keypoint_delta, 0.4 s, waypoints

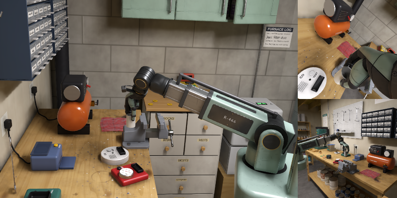R -52 546 1318, 0 100 0, -33 0 94, 33, tips 15 19 124, 24 67 126, 6 67 125, -10 42 56. Camera 738, 2 33 94, 100 -5 0

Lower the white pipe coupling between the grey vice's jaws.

R566482593490500514510499488t503523495i499488497m499489496r500501500
